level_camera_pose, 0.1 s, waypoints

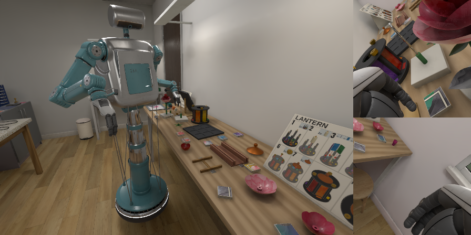R -282 257 632, 0 100 0, 58 0 -82, 30, tips 15 25 124, 21 69 125, 4 70 126. L -9 392 1634, 0 100 -1, -51 1 86, 22, tips 15 -21 124, 15 -73 125, 6 -43 74. Base. Camera 499, -1 31 95, 100 3 0
R430564408500600500558500418030t500500500i500500500m500500500 L498598658500600499449501586022t500500500i500500500m500500500 B500500500

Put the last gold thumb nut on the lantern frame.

L498609658500600500449500586022
